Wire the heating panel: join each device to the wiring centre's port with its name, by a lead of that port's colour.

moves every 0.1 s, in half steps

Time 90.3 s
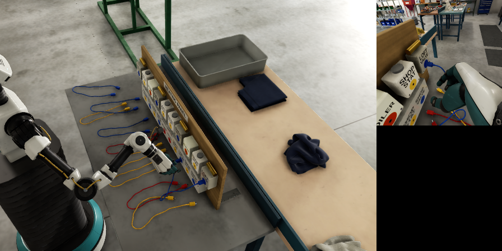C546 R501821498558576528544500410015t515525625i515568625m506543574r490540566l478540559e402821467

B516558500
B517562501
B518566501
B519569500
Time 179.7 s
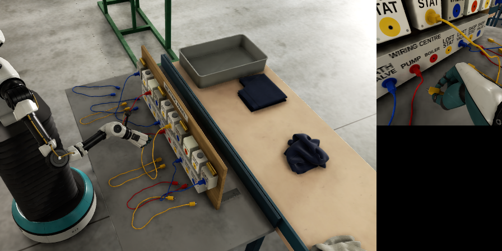C546 R460859573534577554585500447003t515533624i516558625m506545563r490542556l478541551e357832512

R476440559500516500500
R475450571500514500500
R474466576500514500500
R471476580500516500500
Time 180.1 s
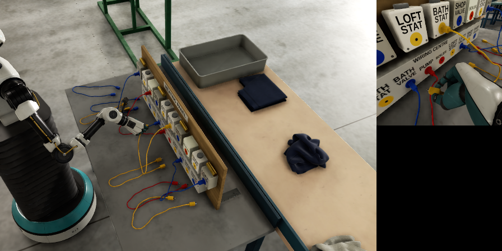C546 R455851587539577551579500439003t515533624i516558626m506545563r490542556l478541551e356842529

R469490581500518500500
R467500582500520500500
R467510582500524500500
R470516578500526500500
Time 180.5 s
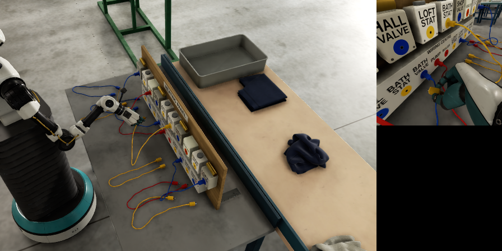C546 R450852603546577544569500428003t515533624i516558626m506545563r490542556l478541551e350851558

R478520572500528500500
R490518560500528500500
R503514546500528500500
R515512535500528500500
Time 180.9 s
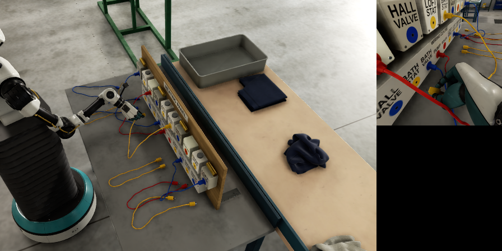C546 R449856614554577535554501416003t515533624i516558626m506545563r490542556l478541551e345849578

R523510521499528498500
R525508516499526498500
R519506510500522500500
R513502507500514500500
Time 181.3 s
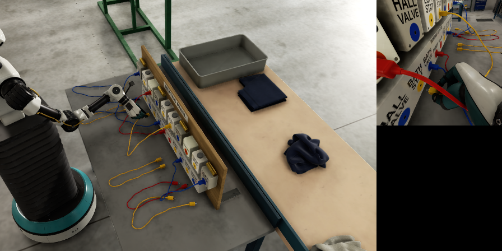C546 R454858616559577525539500408003t515533624i516558626m506545563r490542556l478541551e350844586

R506500503500508500500
hold
hold
hold
hold
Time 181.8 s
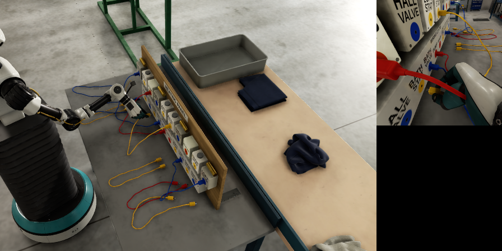C546 R455858616559577524537500407003t515533624i516558626m506545563r490542556l478541551e351843587

R506496499502506499500
R514496497502510499500
R517494498
R512496500500504500500
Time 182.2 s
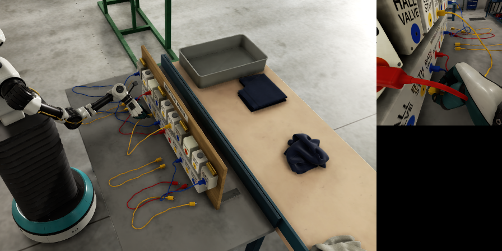C546 R457858616561577522533501406003t515533624i516558626m506545563r490542556l478541551e354841588

R507496505
R506496506499504498500
R507496508499508498500
R505494509500510500500
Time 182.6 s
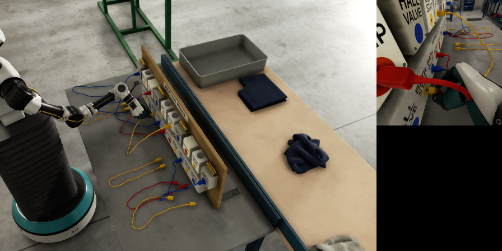C546 R459858617562576519529500404003t514534624i516558626m506545563r490542556l478541551e355839590

hold
R502496504
hold
hold
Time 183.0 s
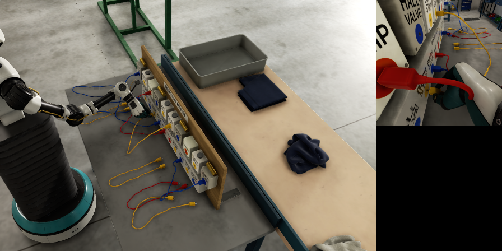C546 R459858617562576518527500404003t514534624i516558626m506545563r490542556l478541551e356838591

R506496506500506500500t504527489i505473487
R510498510500510500500t505534484i506467482
R513498516500512500500t506535483i507466481r500501499l500501500
R516498516500510500500
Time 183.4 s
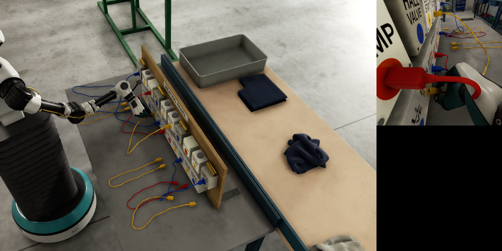C546 R460858618563577513521500402001t511536623i516558626m506545563r490543556l478542551e358835594

R517498518
R518498515500502500500i507465481
R509500513
R509500513
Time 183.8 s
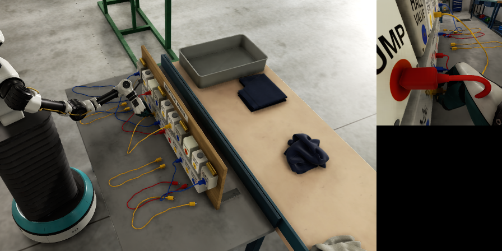C546 R462858619564576511518499402000t508537622i516559626m506545563r490543556l478542551e361832596

hold
hold
hold
R504500507t510528488i506467483m500500501r500500501l500499500
R501498502t509513495i503482492m500500502r500499502l501498502
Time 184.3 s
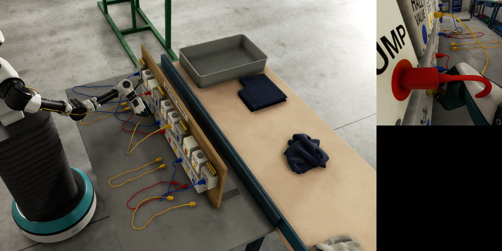C546 R462858619564576511518499402000t508537622i516559626m506545563r490543556l478542551e361832596

R497498499t508495501i500501498m500500506r500499505l501498506
R496498497t507489502i499508500m500499506r500498505l501498507
R495496496500488500500t507488502i499509500
R494496494500478500500t504490501i499508500m500500502r500500502
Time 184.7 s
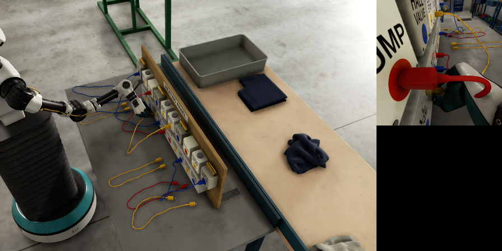C546 R462858619563576513521500402011t515528624i516566625m506544569r490541562l478539558e360834595

R493494492500472500500t502493501i499503500m500500502r500500502l501500502
R494494494500474500500t501496500i499500500m500500502r500500502
R493496495500484500500i500499500m500500502r500500502
R488498495t499500500m500500502r500500502
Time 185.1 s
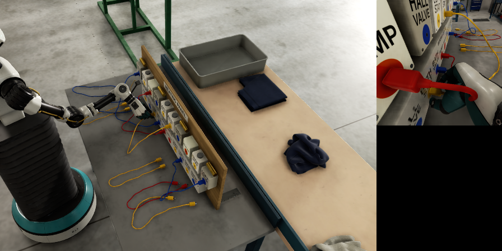C546 R461858618560576524537500407020t517522625i515569625m506544571r490541564l479539560e356839589

Rt499501500i500499500m500500502
R493496499t499502500i500499500m500500502r500499501
Rt499503500r500499501
hold
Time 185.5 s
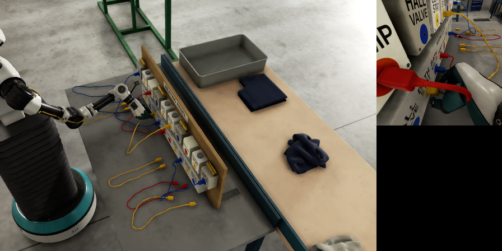C546 R460858617560577524537500407017t516524625i515568625m507544574r490540566l479539560e356840588

Rt499502500
hold
R495496498500498500500
R480490493
R465482483500498500500
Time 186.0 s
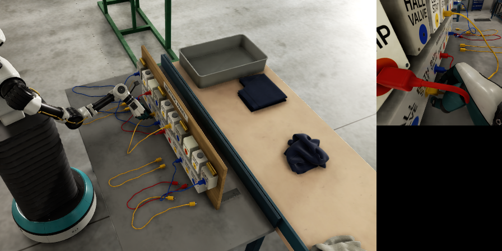C546 R459858617560577524538500407016t515525625i515568625m507544574r490540566l479539560e355841588

R450470468500496500500
R449460453500494500500
R465446432
R490434416500498500500
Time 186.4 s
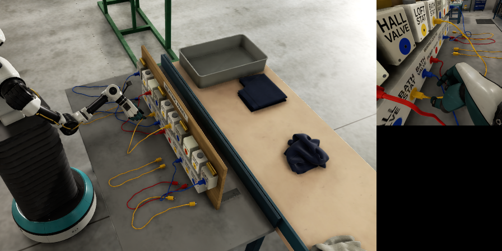C546 R451851608559577526541500409016t515525625i515568625m507544574r490540566l479539560e349847580

R513428408500498500500
R526428406
R528430407
R528428409
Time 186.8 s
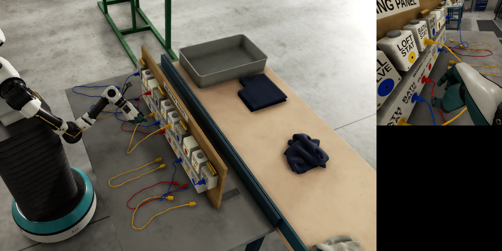C546 R455838589558577527542501409016t515525625i515568625m507544574r490540566l479539560e359845565

R528430409
R528432407500498500500
R532442400
R534454397
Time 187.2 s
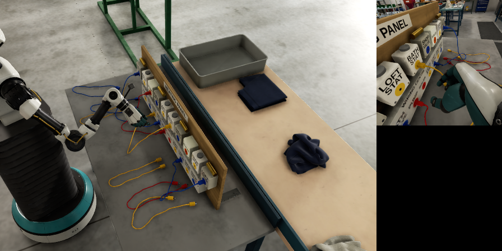C546 R462825571558577528542501409016t515525625i515568625m507544574r490540566l479539560e370836542

R540472394
R539492396
R530530410
R519564428499498498500
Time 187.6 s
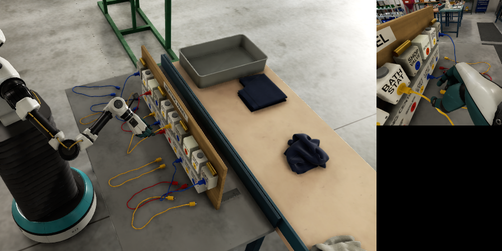C546 R470825550558577528542500409016t515525625i515568625m507544574r490540566l479539560e372817513

R507594455
R499606473
R495614487
R497610490
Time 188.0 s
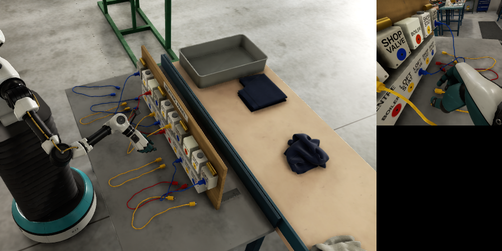C546 R471845543558576528543500410016t515525625i515568625m507544574r490540566l479539560e366819507

R499598494500498500500
R501580497
R503554501
R502536504
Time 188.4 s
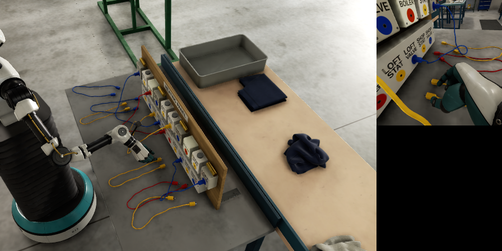C546 R471862542558576529544500410016t515525625i515568625m507544574r490540566l479539560e361830513

R502516504
R499504503
hold
hold
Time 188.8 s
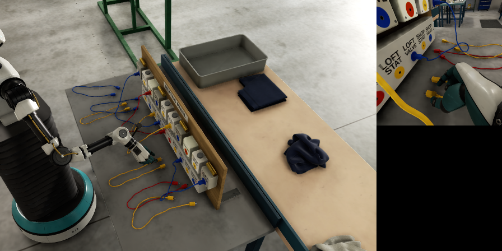C546 R471865543558576529544500410016t515525625i515568625m507544574r490540566l479539560e360832515

R504504503500498500500
R510514506498494501500
R516526507
R516528507500496500500
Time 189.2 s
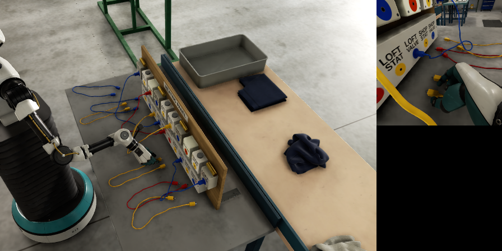C546 R474869544557577530546500411016t515525625i515568625m507544574r490540566l479539560e360834518

R510524506
R505512504
hold
hold
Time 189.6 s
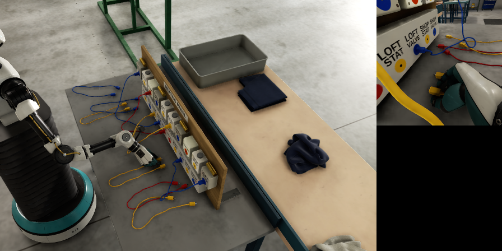C546 R475872544557577530547500412016t515525625i515568625m507544574r490540566l479539560e361836522

hold
Rt500505500i500495500
hold
Rt500505500i500495500
Rt500505500i501495500
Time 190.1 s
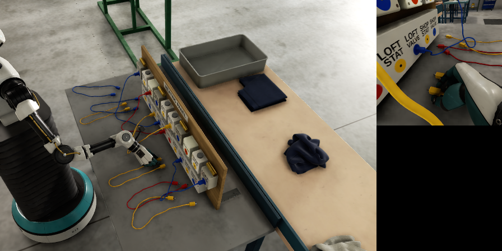C546 R475872544557577530547500412009t515530625i515564625m507544574r490540566l479539560e361836522

Rt500505500i501495500
Rt500505500i501495500
Rt500502499i500498499
Rt500509497i501491497m500500499r500500499l500500499
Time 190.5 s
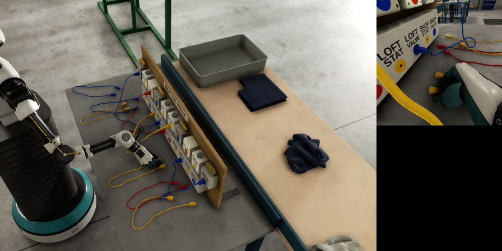C546 R475872544557577530547500412004t515533625i516561626m507544574r490540566l479539560e361836522

Rt501518493i502483493m500500497r500500497l500500497
Rt502523491i503478491
Rm500500497r500500497l501500497
Rm500500497r500500497l501501497
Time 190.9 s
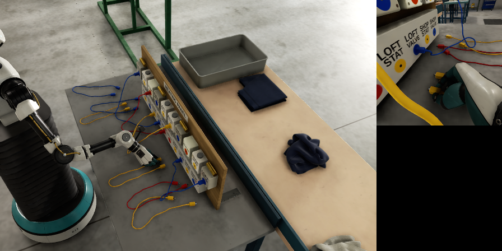C546 R475872544557577530547500412002t515535624i516559625m507544571r490540563l479539557e361836522

Rm500500497
Rm500500497r500500497l500500498
Rt503521492m500500497l500500498
R498494501m500500497r500501497l500500498
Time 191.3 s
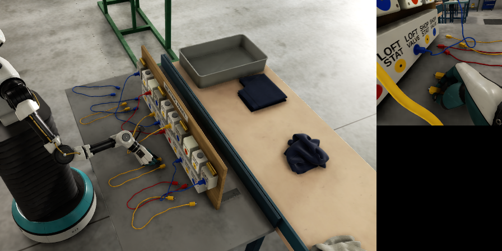C546 R475872544557577530547500412002t515535624i516559625m507544567r490540559l479540554e361836522

R493478499
R494458497500502500500m500500497r500501498l500501498
R510438497500508500500
R530430500500516500500
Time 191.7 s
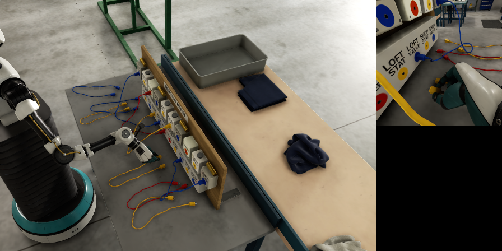C546 R476864543558577528544500410002t515535624i516559625m507544564r490541557l478541551e362833519

R550444509500516500500m500501499r499501499l500501499
R557468521500512500500
R549488523
R534494520r500502499
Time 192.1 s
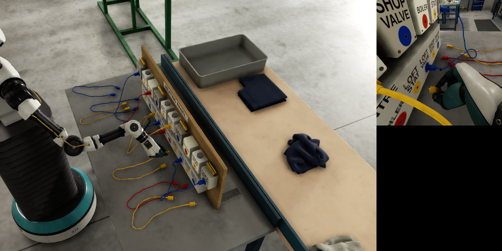C546 R487858547559577525538501407002t515535624i516559625m507545563r490542556l478542551e371833534

R516498509
hold
hold
hold
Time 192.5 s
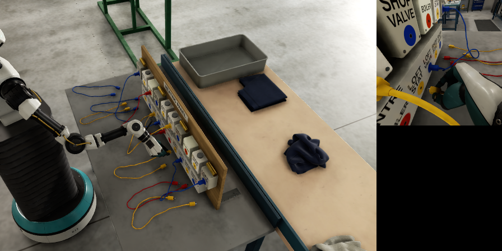C546 R488858547559577524538500407002t515535624i516559625m507545563r490543555l478542551e372832537

hold
R503494505
R509494509
R512494509
R511494508
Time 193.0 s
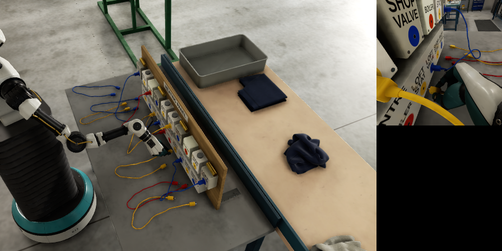C546 R490858549560577524538500407002t515535624i516559625m507545563r490543555l478542551e374832540

R508494507497502499500
R506496506497504499500
R506496506500508500500
R504496507500512500500
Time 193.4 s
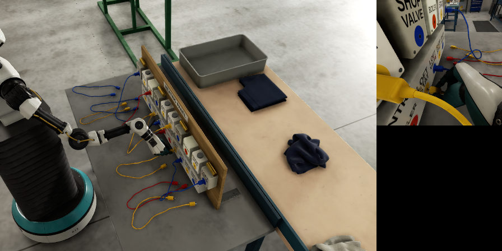C546 R492858550560577522535499406002t515535624i516559625m507545563r490543555l478542551e375831544

hold
hold
R501496502
hold
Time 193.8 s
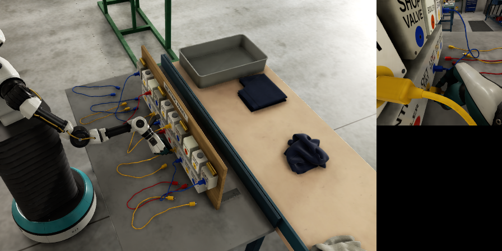C546 R492858550561577520531499405002t514535624i516559625m507545563r490543555l478542551e376831547

hold
hold
hold
hold
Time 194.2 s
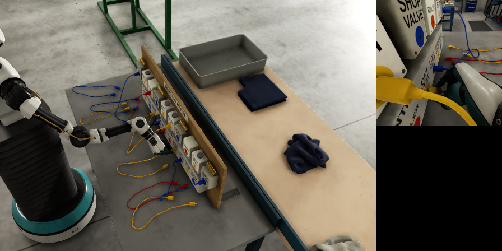C546 R492858550561577520531499405002t514535624i516559625m507545563r490543555l478542551e376830547

hold
hold
Rt505521492i504478491
hold
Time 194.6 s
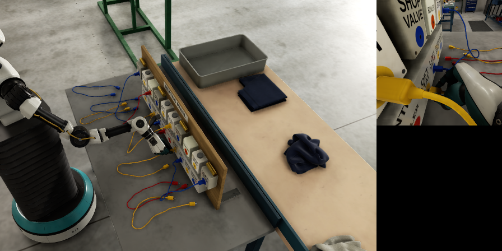C546 R492858550561577520531499405002t514535624i517559625m507545563r490543555l478542551e376830547

hold
R504498507502506499500
R509498511502512499500t506529487i503469484
R511498517502514499500t507531485i503467482
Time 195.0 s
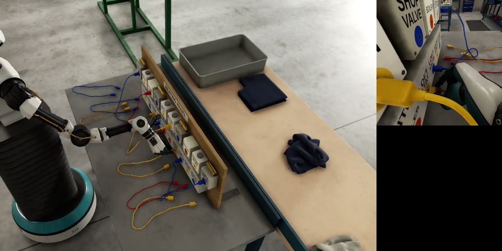C546 R493858550562577517527500404001t513536624i518559625m507545563r490543555l478542551e377830550

R515498519500512500500t509532485i505466482
R517498518500508500500
R519498517i507467482
R513500516i507467483
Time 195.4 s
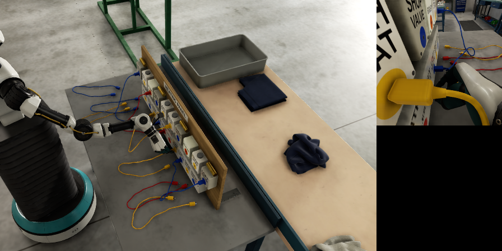C546 R494858551562577513521499402001t511537623i516560625m507545563r490543555l478542551e380827556

R512502514t508532484i507466482
hold
hold
R509502513502500499500
